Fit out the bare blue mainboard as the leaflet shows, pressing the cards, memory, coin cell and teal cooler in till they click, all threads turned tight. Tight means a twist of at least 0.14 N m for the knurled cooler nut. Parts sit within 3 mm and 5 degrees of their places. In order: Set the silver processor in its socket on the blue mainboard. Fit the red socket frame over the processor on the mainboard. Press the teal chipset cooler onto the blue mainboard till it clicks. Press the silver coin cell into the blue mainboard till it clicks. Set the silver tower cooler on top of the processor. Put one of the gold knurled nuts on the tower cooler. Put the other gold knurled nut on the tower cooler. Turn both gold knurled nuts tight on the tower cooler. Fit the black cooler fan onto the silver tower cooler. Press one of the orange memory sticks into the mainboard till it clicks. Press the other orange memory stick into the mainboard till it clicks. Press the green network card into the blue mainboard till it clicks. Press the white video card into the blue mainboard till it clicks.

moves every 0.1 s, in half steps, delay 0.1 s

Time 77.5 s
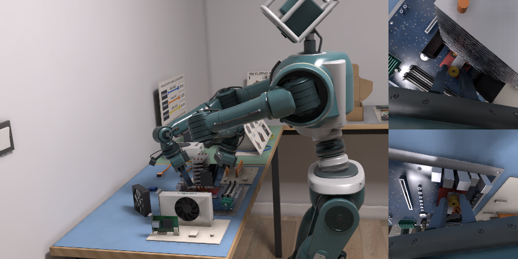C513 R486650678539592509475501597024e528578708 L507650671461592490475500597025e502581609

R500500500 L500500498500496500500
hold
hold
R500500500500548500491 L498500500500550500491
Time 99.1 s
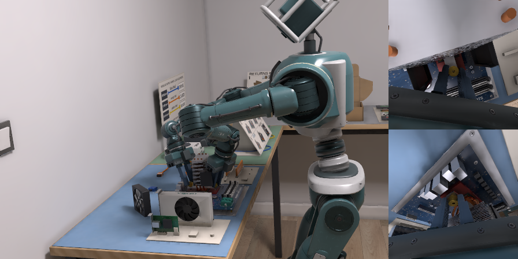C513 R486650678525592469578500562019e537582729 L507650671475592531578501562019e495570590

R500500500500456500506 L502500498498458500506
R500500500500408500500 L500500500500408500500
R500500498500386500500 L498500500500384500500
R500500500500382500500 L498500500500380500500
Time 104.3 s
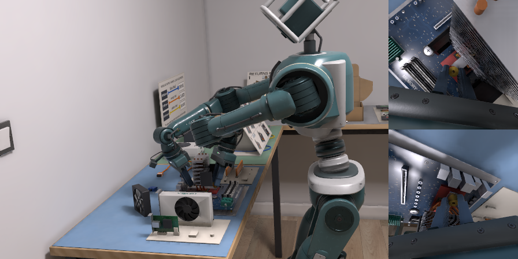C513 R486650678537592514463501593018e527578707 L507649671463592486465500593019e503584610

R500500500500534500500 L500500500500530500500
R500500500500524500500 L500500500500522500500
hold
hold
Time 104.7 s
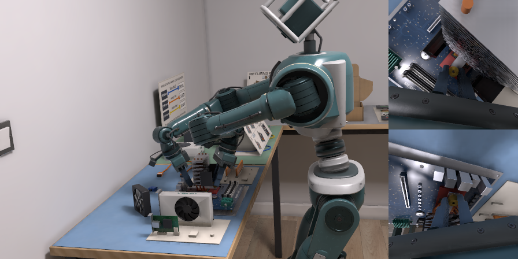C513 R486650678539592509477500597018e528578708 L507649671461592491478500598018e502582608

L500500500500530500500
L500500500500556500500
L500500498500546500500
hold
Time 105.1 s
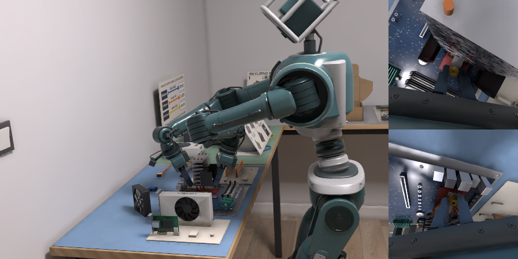C513 R486650678539592509477501597018e528578708 L507649671460592502505501600018e500579604

hold
hold
L500500498500530500500
L500500498500556500500
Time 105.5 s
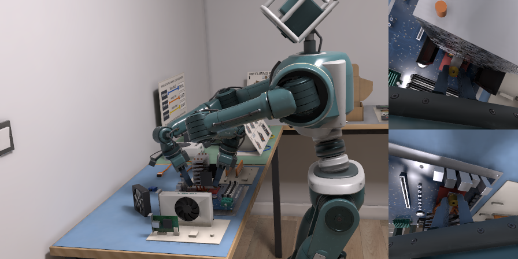C513 R486650678539592509477501597018e528578708 L507649671460592505514501599018e499578603

L502500498500544500500e489486473
hold
hold
hold
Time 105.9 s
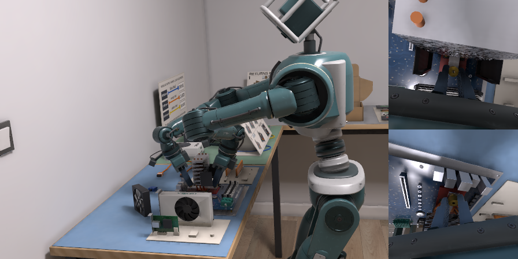C513 R486650678539592509477501597018e528578708 L507650671462592513533501594018e497576599

L500500498498530498500
L502500498498556498500
L502500498500544500500
L502500498500518500500
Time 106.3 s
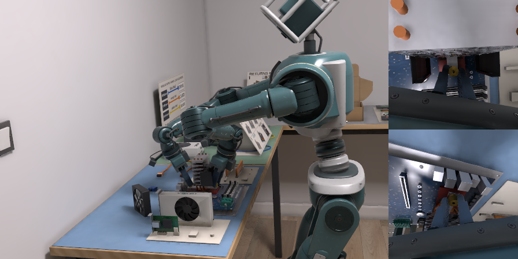C513 R486650678539592509477501597018e528578708 L507650672467592521555501583018e496574596

hold
hold
L502500498500530500500
L502498498500556500500
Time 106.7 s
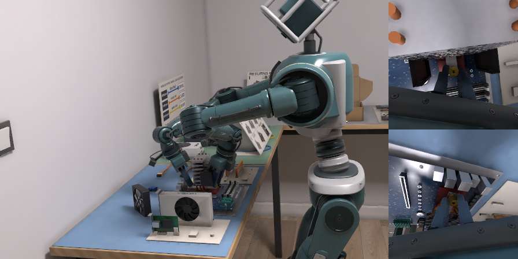C513 R486650678539592508477501597018e528578708 L507650672469592525565501576018e495572594

L502498498500544500500
hold
hold
hold
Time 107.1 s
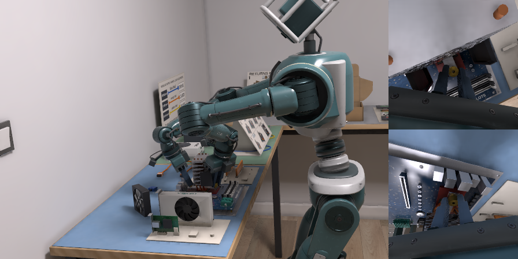C513 R486650678539592508478501597018e528578708 L507650672475592530578501562018e495570591

L500500500
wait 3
L500500500500500500510
L500500500500500500506
hold
hold
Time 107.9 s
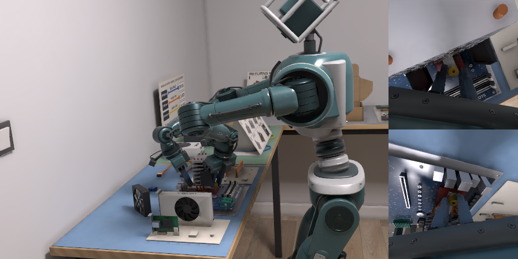C513 R486650678539592508478501597018e528578708 L507650672475592530578501562024e495570591

L500500500498482500500
L500500498498440498500
L500500498500402500500
L500500500500384500500
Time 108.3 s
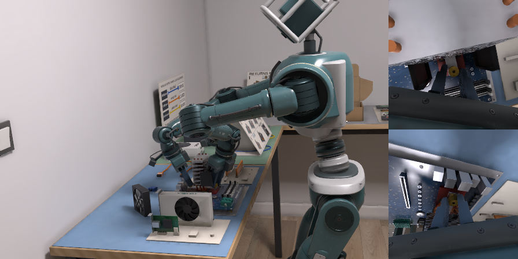C513 R486650678539592508478500597018e528578708 L507650671466592519549501587024e496574597

L500500500500382500500
L500500500500382500500
L500500500500402502500
L500500500500444502500
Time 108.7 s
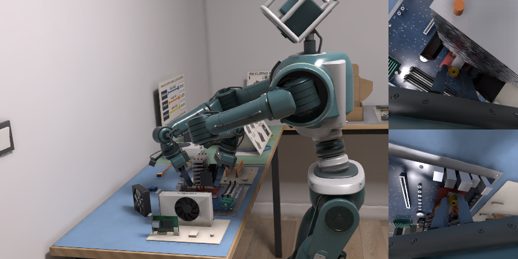C513 R486650678539592508478500597018e528578708 L507650671462592488471500596024e503583609

L498500498500500500491
L498500498500560500500
L498500500500602500500
L500500500500618500500
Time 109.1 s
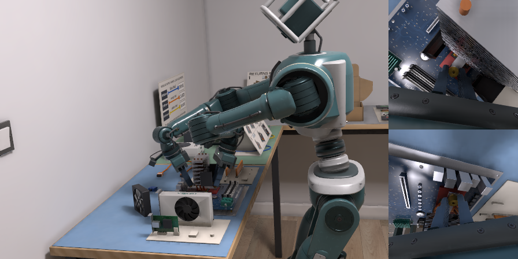C513 R486650678539592508478500597018e528578708 L507650671460592500501500600019e500579605

L502500500500620500500
L504498498500620500500
L504498496498602500500
L500498498498558500500
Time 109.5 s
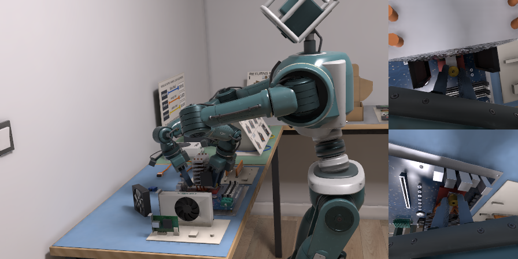C513 R486650678539592509478500597018e528578708 L507650671473592529574500567019e495570592

L500498498498500500510
L498498500498440500506
L500500500500400500500
L500502502500384502500e527560563
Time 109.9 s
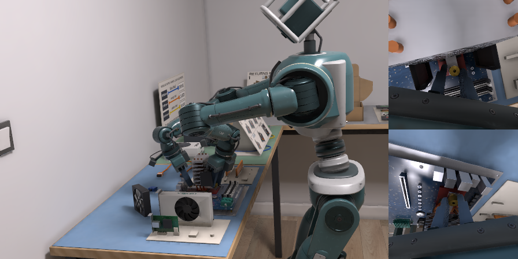C513 R486650678539592509478500597018e528578708 L507649671466592519550501587025e496573597

L498502500500382502500
L498500500500380500500
L500498500500398500500
L502500500500442502500
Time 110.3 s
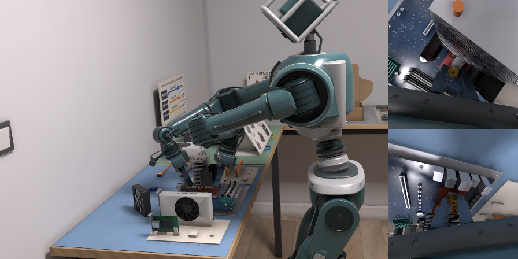C513 R486650678539592509478500597018e528578708 L507649671463592488471500596025e503583609

L500500500500500502491
L498500500500562500500
L498500498500602500500
L500500500500618500500
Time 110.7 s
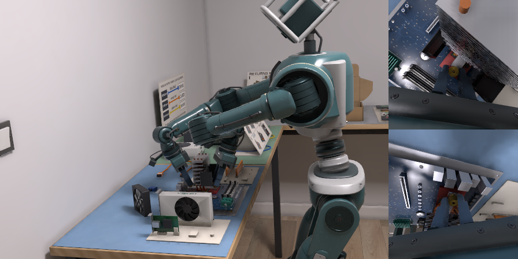C513 R486650678539592509478500597018e528578708 L507650671460592500501500600020e500580605

L502500500500620500500
L502498498498620498496
L502498498498602500500
L500498498500558500500
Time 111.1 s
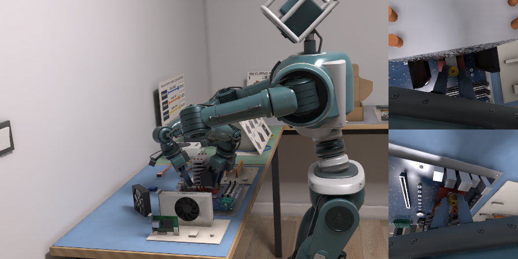C513 R486650678539592509478500597018e528578708 L507650672473592529574501567019e495570592

L500498498500500500510
L500498498498440500506
L500500500498400500500
L500502502500382500500
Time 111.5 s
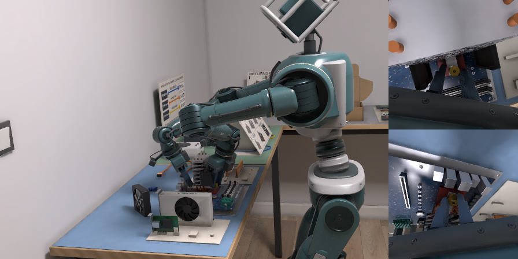C513 R486650678539592509478500597018e528578708 L507649671466592519550501587025e496574596

L498502500500382502500
L500500500500382502500e535550560
L500500500500400500500
L502500500500444500500
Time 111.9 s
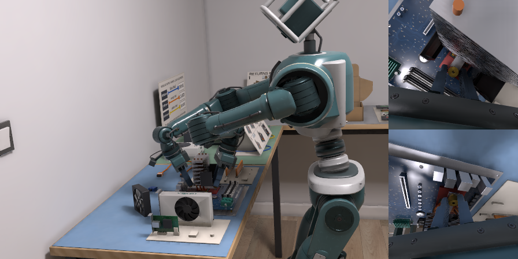C513 R486650678539592509478500597018e528578708 L507650671462592488471500596025e503584609

L500500500500482500500
hold
hold
L500500500500500502485
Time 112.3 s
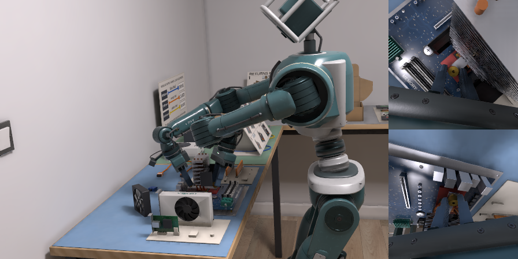C513 R486650678539592509478500597018e528578708 L507650671463592485463500593025e503584610

hold
hold
hold
L500500500500508500500
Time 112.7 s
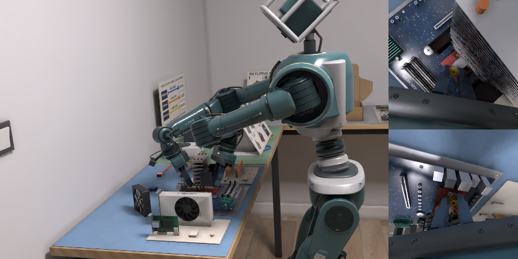C513 R486650678539592509478500597018e528578708 L507650671463592485463500593018e504584610

L500500500500524500500
L500500500500532500500
L500500500500522500500
hold
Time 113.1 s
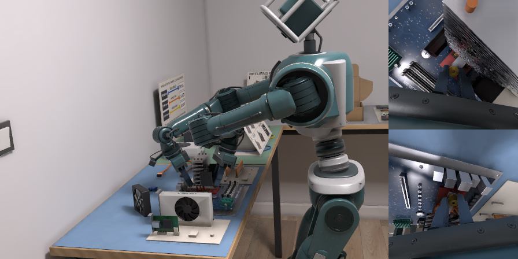C513 R486650678539592509478500597018e528578708 L507650671461592491477500597018e502583608

hold
R500500500500502500510 L500500500500502500510
R500500500500502500507 L500500500500502500507
R500500500500500500500
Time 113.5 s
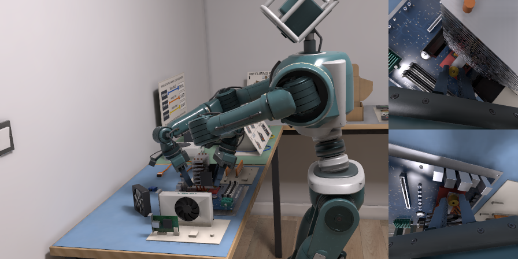C513 R486650678539592508478500598026e528578708 L507650671461592491478500597025e502583608

hold
R498496498 L502494500
R492482499 L508480501
R483470506500498500500 L518466502500498500500
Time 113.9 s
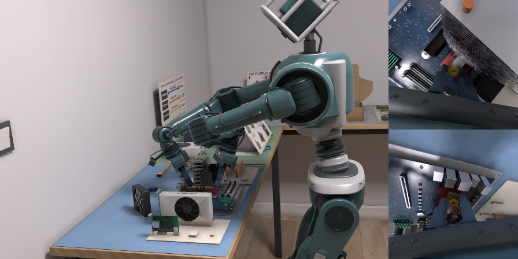C513 R485648678539592509478500598025e527577708 L508648671461592491478500598025e502582608

R472470523 L534456500
R475476543500508502500 L548448499
R491482563501530506500 L564434497e499462526
R514486573501550510500 L557422492500498498500e493426529
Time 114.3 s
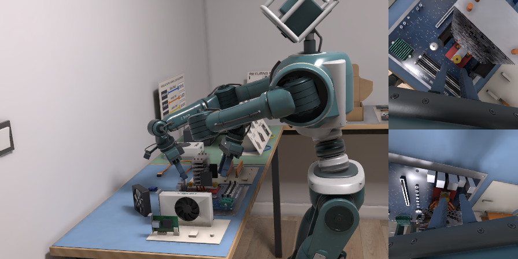C513 R481643686538592506486500599025e527574712 L518637671461592491477499597025e502577611

R538494566501560512500 L520418482501496494500e480398500
R550500553501564512500 L471426473503492490509e471412459
R553504546501568512500 L428444468504490485500
R553504546503568512500 L406460468504490485517
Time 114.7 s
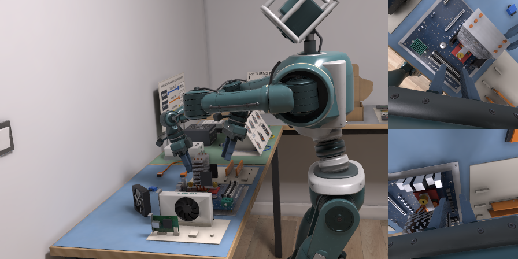C513 R490643698528596491532499595025e539574737 L514622666467594492473499596034e497561605

R556504548507566511500 L398464469505490487500
R556504550509566509500 L398464469505490487513
R556504550509566509500 L398464467505488487500
R554504552509568507500 L398466469507488487512
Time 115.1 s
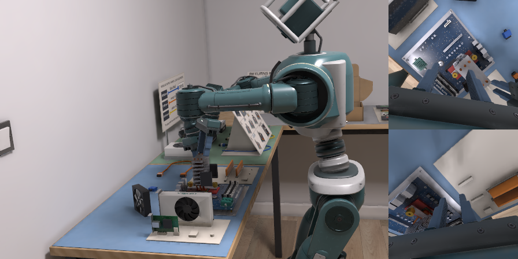C513 R502643709515598487572498569025e556573754 L493614659477597493465499594056e493557589

R554504552509566507500 L400466469505490487500
R554504552511566507500 L398466469505490489512
R556504554513568505500 L398464469505490489500
R558504554512568501500 L398464469505490487512
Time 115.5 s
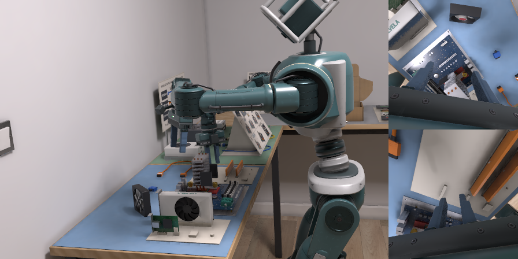C513 R513644720504599490596499527025e573571764 L472607653487599496458499591077e493555581

R559504556512566501500 L398464469505490487500
R556504552512562501500 L398472469505490489512
R547504545510554499500 L400486471505490489500
R536502532508542499500 L413516474505490491512
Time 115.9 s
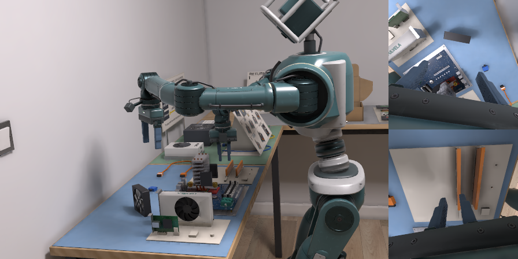C513 R525645731501600498598499483025e587569768 L451601646497600499452500587098e493553584

R518502516504522500500 L444564484503494494500
R505502506502506500500 L475600493500498498503
L492614499
L498608500
